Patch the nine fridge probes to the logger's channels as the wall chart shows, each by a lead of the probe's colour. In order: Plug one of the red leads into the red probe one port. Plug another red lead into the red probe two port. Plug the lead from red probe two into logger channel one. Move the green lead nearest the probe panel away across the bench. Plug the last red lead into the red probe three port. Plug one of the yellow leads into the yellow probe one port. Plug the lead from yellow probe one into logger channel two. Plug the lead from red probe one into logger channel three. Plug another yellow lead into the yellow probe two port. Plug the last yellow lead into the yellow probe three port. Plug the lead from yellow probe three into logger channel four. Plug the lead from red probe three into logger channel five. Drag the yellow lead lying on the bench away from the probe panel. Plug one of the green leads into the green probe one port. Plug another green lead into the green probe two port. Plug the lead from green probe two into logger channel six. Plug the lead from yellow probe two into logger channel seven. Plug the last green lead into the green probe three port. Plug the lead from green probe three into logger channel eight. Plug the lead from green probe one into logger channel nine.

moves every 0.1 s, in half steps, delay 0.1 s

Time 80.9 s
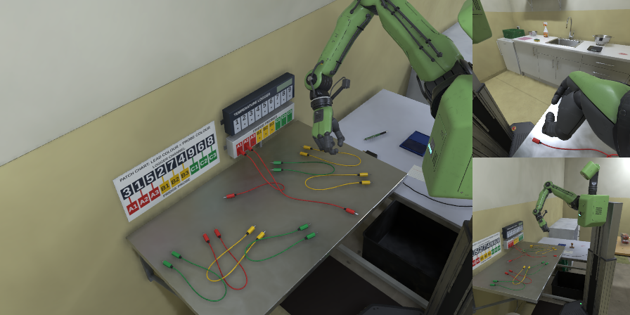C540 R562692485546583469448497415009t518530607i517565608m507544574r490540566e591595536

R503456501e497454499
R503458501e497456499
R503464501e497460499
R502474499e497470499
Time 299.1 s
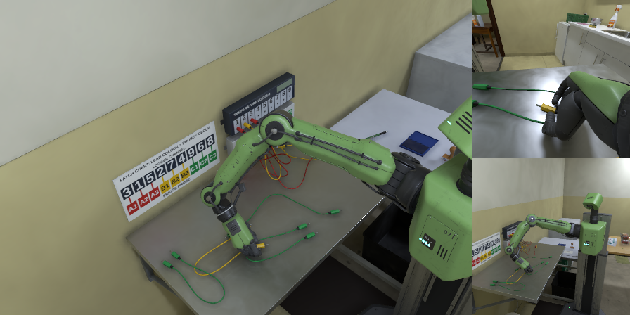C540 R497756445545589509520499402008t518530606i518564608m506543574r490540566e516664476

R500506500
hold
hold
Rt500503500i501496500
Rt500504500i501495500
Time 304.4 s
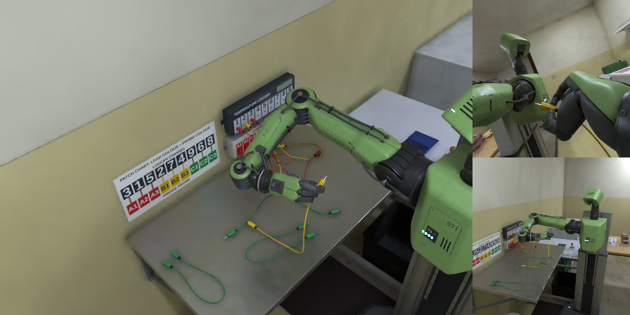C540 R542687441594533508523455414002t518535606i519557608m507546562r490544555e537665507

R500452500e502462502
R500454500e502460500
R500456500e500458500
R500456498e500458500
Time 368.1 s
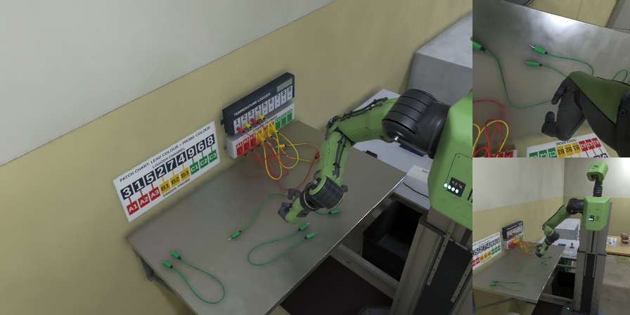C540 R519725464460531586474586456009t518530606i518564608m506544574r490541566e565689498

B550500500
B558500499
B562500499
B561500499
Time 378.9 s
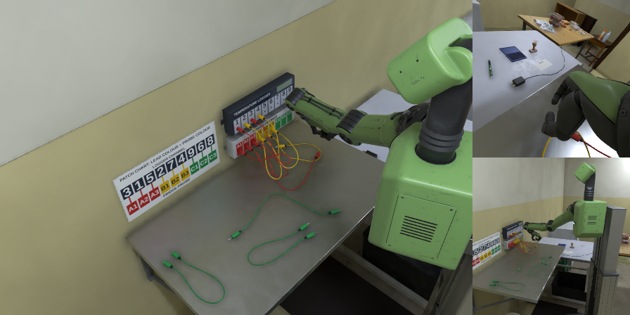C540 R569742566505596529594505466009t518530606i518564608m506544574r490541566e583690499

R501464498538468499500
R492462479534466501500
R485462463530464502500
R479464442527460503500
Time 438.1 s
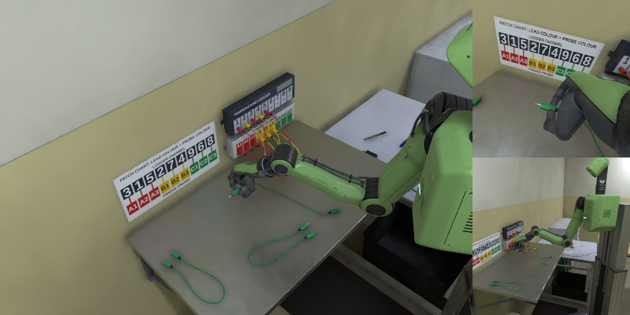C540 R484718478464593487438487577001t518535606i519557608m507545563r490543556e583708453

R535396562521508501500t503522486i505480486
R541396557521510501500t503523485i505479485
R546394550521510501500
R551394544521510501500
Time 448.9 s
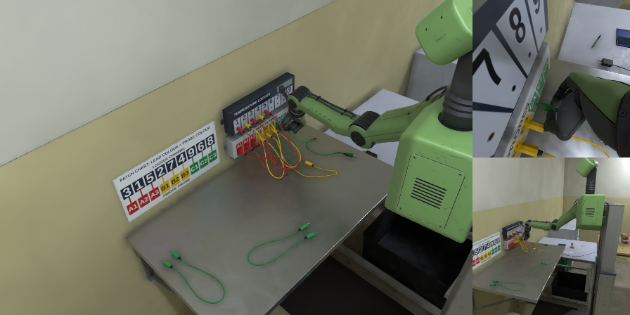C540 R528738570441580504567547558001t518535606i518557608m507546562r490543555e585684494

Rt503517491i504484490
Rt503519489i504483488
R496500504t504522486i505480485
R489498508499500502500t504523485i505479484
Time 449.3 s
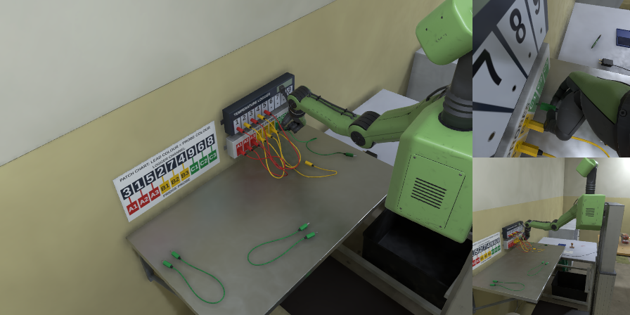C540 R528738570441580504567547558001t517535606i518557608m507546562r490543555e584684494

R486498511
R487498513499500502500
R487498513
R485496512499500502500
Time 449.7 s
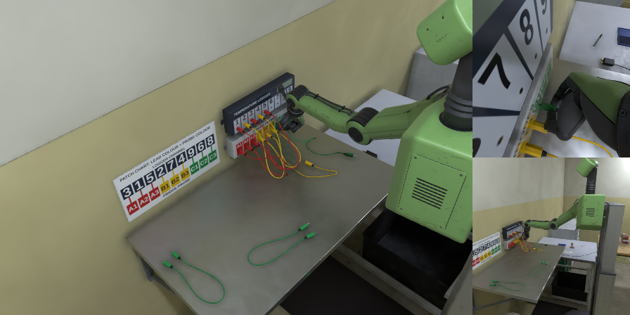C540 R527738571440580503567548557001t517535606i518557608m507546562r490543555e582681495

R484496514
R484496514
R487498512
hold
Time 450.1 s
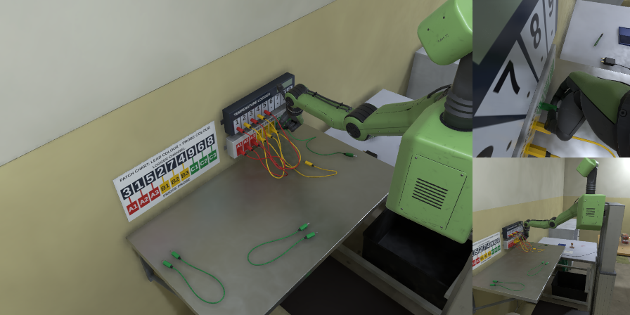C540 R526737572440580503567548557001t516536606i518558608m507546562r490543555e581678496

hold
R495498506
R500500500
R501500498501500498500
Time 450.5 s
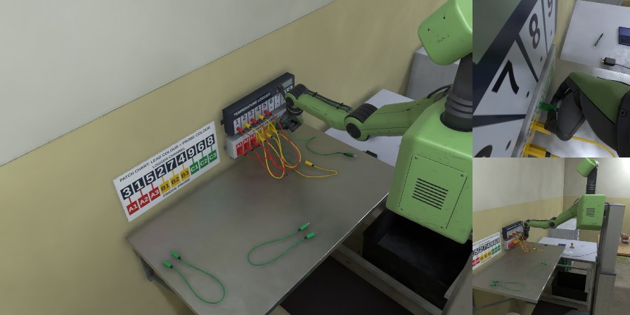C540 R526737572440580503567548557001t517536606i518557608m507546562r490543555e582680496

R502500496t503518490i504483489
Rt500506497i501494497
Rt499499500i500501500
Rt499498500i500502500
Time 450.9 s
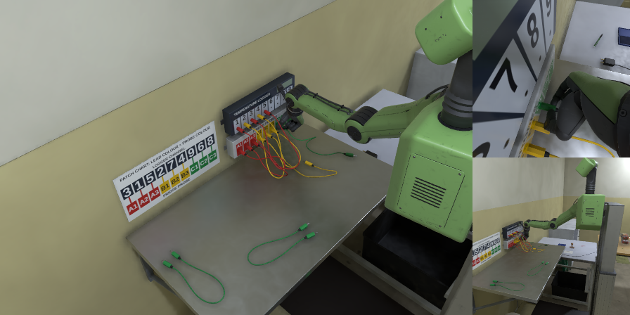C540 R526737572440580503567548557002t517535606i518558608m507546562r490543555e582681495

Rt500496501i500503499
Rt500496501i500503500
Rt500496500i499505500m500499505r500498504
Rt500499499i499503500m500499506r500499505
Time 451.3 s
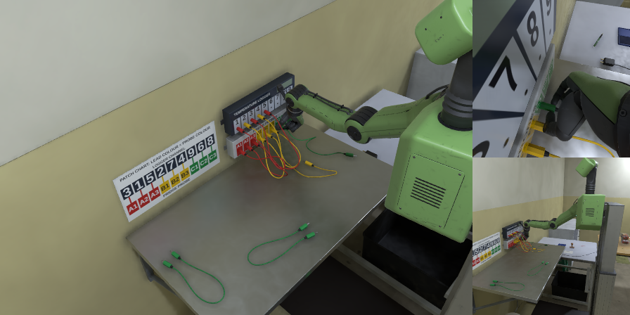C540 R526738571440580503567548557009t517530607i518563608m507545563r490542556e582681495

Rm500500506r500500506
Rt501500500m500500506r500499506
Rm500499505
Rm500499504r500499503
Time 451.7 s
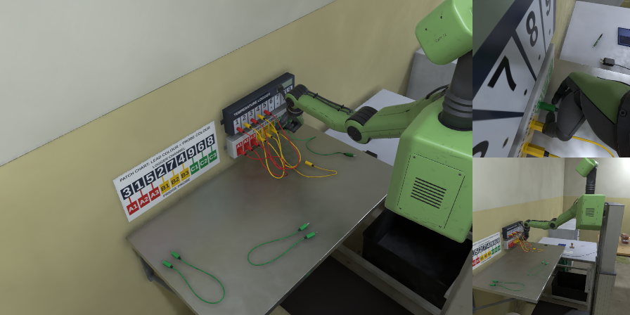C540 R526738571440580503567548557009t517530606i518564608m507544572r490541564e582681495

Rr500499502
R503498499
R510492498r500500501
R517482497501502498500
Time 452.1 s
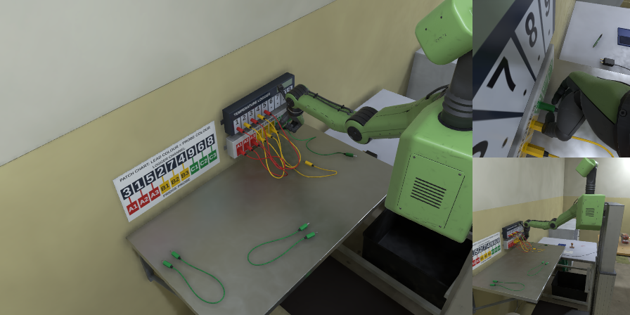C540 R527737571441580503567547557009t518530606i518564608m507544574r490540566e583682495

R524476492504502497500
R532476485503500495500
R547474474501498489500
R558472469496494482500
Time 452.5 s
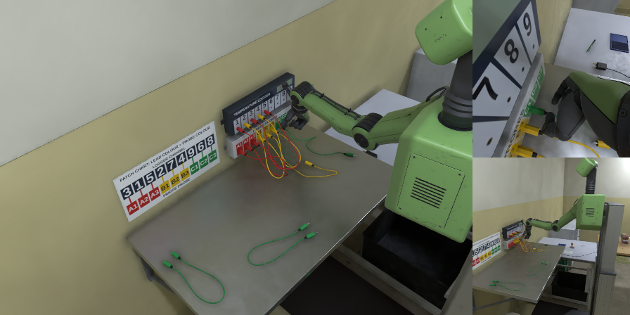C540 R534732568444583505569543558009t518530606i518564608m507544574r490540566e590688493

R555476476487482473500
R544480489476472468500
R531480496468466466500
R527476496463464470500
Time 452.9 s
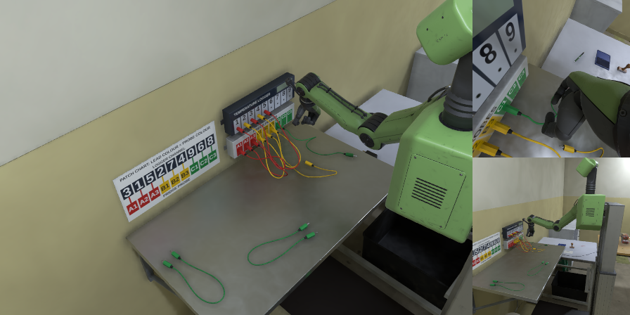C540 R545728564464592484567538564009t518530606i518564608m507544574r490540566e590684497

R526470493463462477500
R527464487461464480500
R525460481461466485500
R523458480463468488500
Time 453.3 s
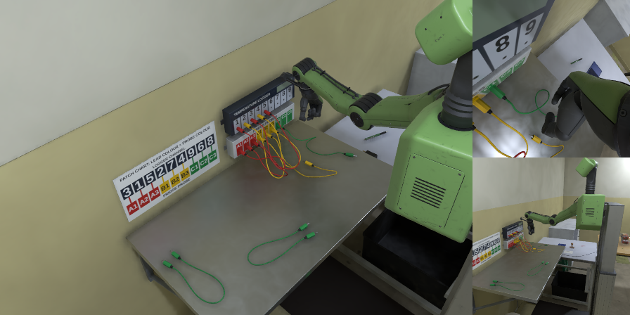C540 R551720560486587452556547568009t518530606i518564608m507544574r490540566e585670504

R518466482470474494500
R512476486479482496500
R507486490489490499500
hold
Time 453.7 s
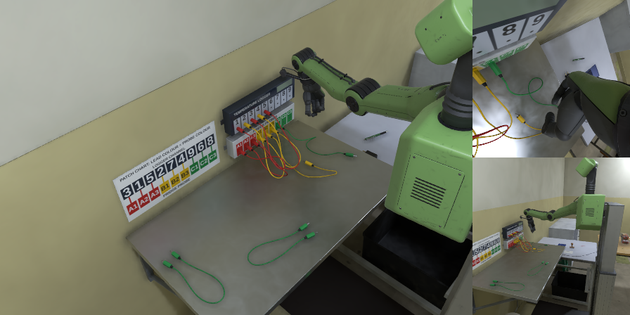C540 R554715557496578437548556567009t518530606i518564608m507544574r490540566e583663507

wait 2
R500496500500500500500
R500484500e500484500
R500466500e500466500
R498452499e500454500
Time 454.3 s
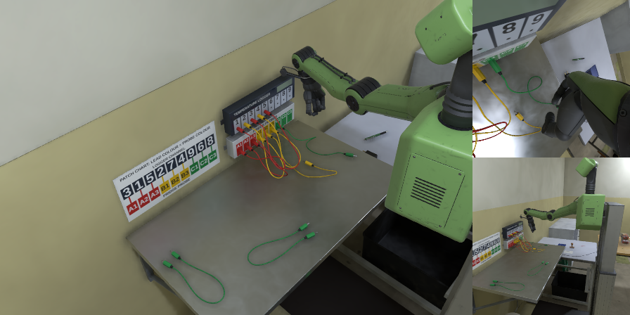C540 R554712557497578437548557567009t518530606i518564608m507544574r490540566e583660507

R499444497e500454500
R499448497e500456500
R500456500e500456500
R500460500e500456500
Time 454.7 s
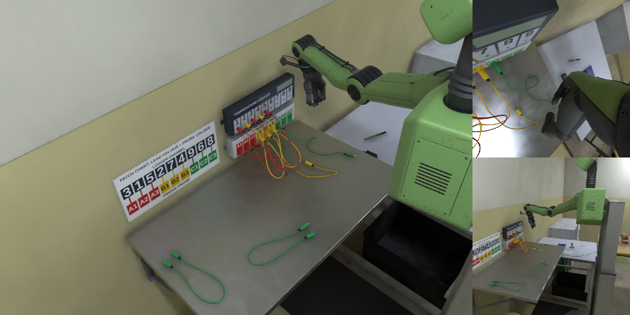C540 R554701557497578437548556567009t518530606i518564608m507544574r490540566e583650507

R500462500e500456500
R500472500e500462500
Re500480500
hold
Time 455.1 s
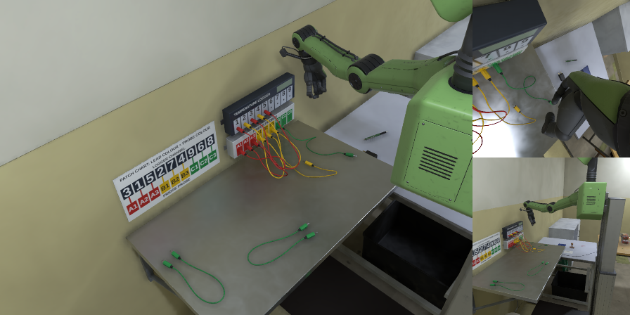C540 R554694557497578437548557567009t518530606i518564608m507544574r490540566e583643507

hold
hold
hold
B499500498
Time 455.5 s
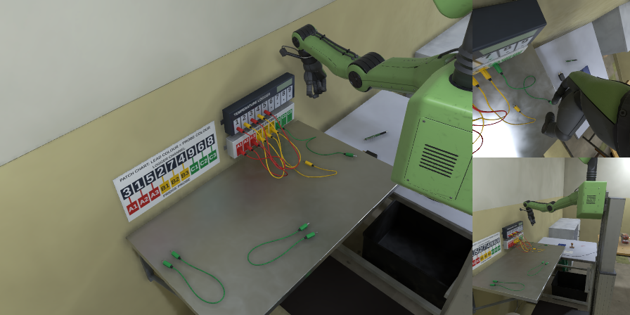C540 R554695557497578437548557567009t518530606i518564608m507544574r490540566e583643507

B494500487
B486500469
R507498499 B479501451
B475501441
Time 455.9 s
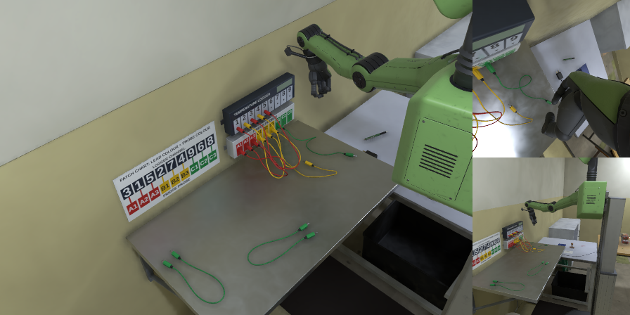C540 R565695557494578437552556564009t518530606i518564608m507544574r490540566e595643505

R512496498 B474501440
R501498498 B477501447
B483501461
R489502501 B492500481
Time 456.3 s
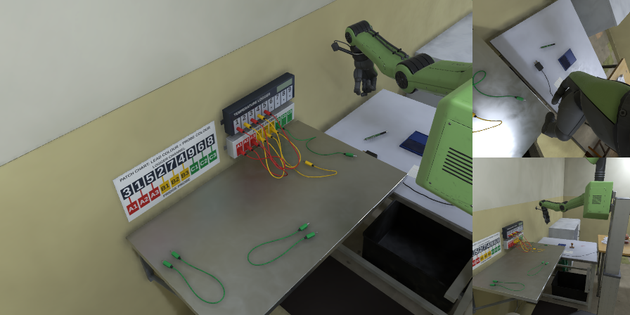C540 R603694553483578439561557555009t518530606i518564608m507544574r490540566e620643498

R487502501 B498500502
B501500519
R496502501 B500500534
R499500498 B500500547
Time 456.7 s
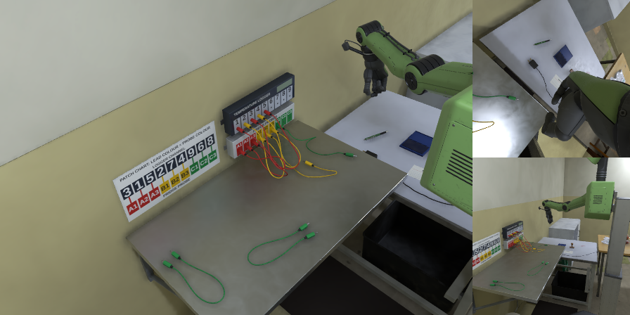C540 R599695552484578439561557556009t518530606i518564608m507544574r490540566e615643497

R499498496 B500500558
B500500566
R496500499 B500500572
B500500576
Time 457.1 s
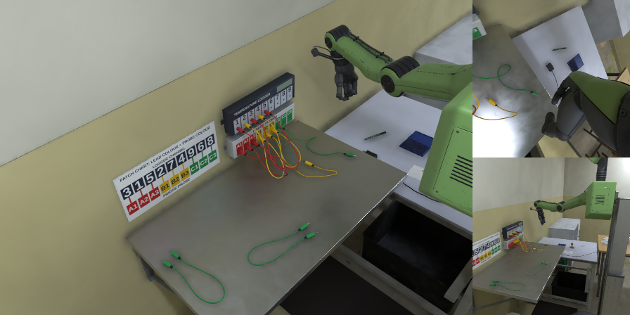C540 R570694547494578437550557565009t518530606i518564608m507544574r490540566e593643496

R498500499 B500500576
B500500573
B500500567
B500500558
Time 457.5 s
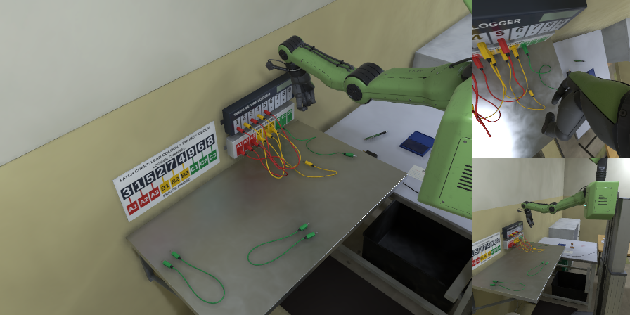C540 R535695534508578437535557575009t518530606i518564608m507544574r490540566e569643489

B500500546
R503500503 B500500534
B500500519
R503498503
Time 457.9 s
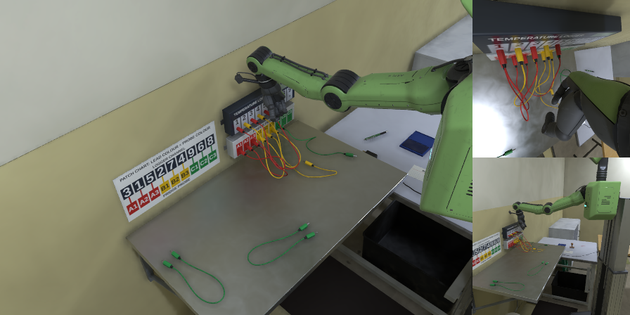C540 R516695523516578439525556579009t518530606i518564608m507544574r490540566e559643484

R503498503
hold
hold
hold
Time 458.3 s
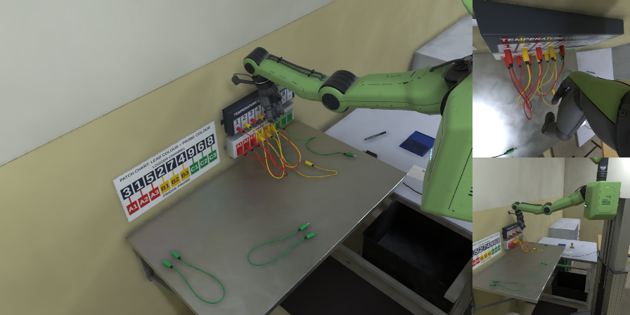C540 R516694523516578439525557579009t518530606i518564608m507544574r490540566e559643485

R499500499
hold
hold
R500506489496490499500
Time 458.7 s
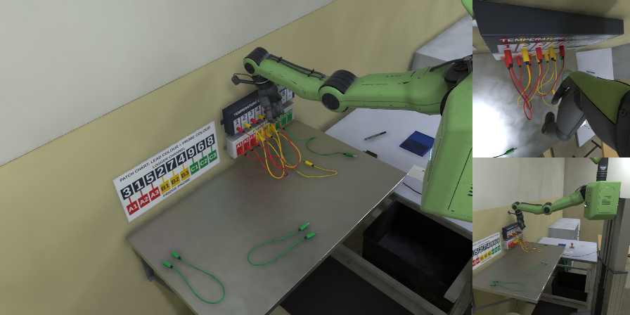C540 R516694523516578439525556579009t518530606i518564608m507544574r490540566e559643485

R497512477490478499500
R495518462483464497500
R495522453479454496500
R497524449476450496500
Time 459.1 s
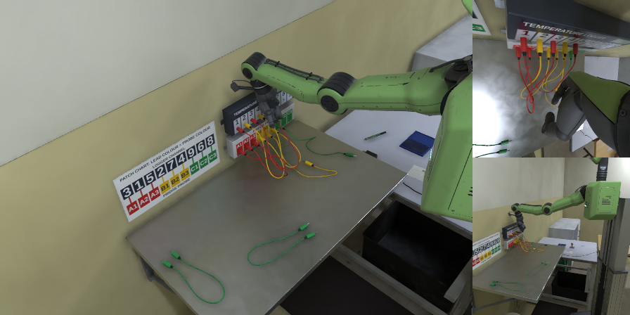C540 R516698516532570437508565576009t518530606i518564608m507544574r490540566e557644482

R500524449475448497500
R500524449475448497500
R500524449473448499500
R501522450473448499500
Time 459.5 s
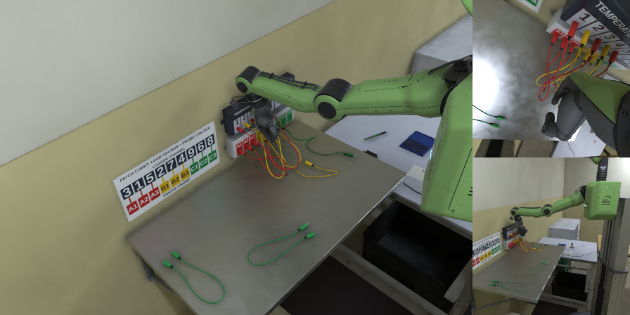C540 R517702506557558442483578560009t518530606i518564608m507544574r490540566e553646477

R501520453475448500500
R503520452473448502500
R504520453472450500500
R503520455470450499500
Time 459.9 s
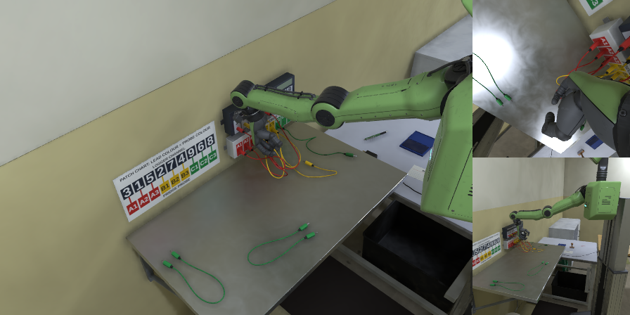C540 R519706496577548457464587533009t518530606i518564608m507544574r490540566e551649472

R503518458470450502500
R503518458470450502500
R505520458470450502500
R505518458469450503500
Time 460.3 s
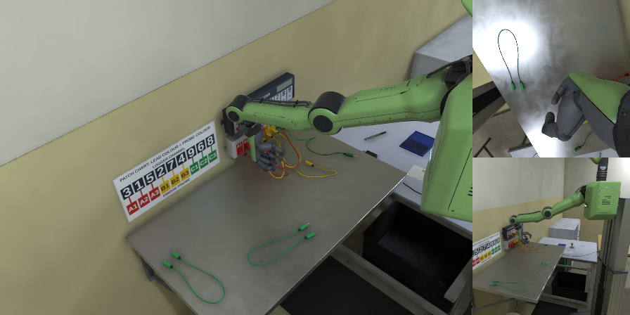C540 R520710488588541478457590499009t518530606i518564608m507544574r490540566e549650467

R504518459469450503500
R504518459467452502500
R505520460466452503500
R504520459466452503500
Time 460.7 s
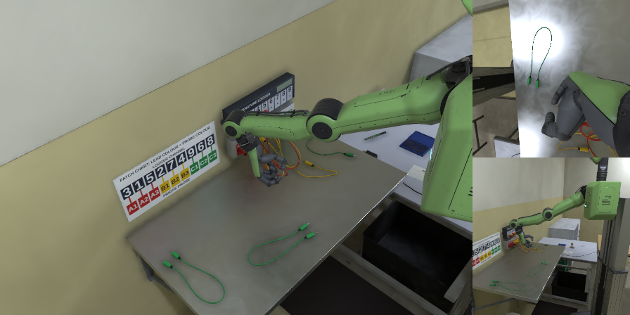C540 R521714480591541501462585463009t518530606i518564608m507544574r490540566e546651462

R505520460466452503500
R505518460465454504500
R505518460465454504500
R504518459465454504500
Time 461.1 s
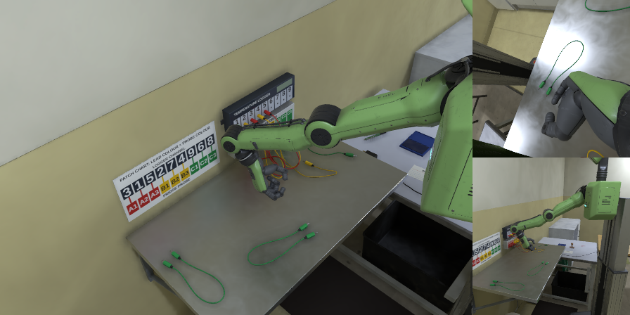C540 R522718473586546521478570432009t518530606i518564608m507544574r490540566e545653457

R505520460465456504500
R507520459462456504500
R507520459462456504500
R507520456462456504500
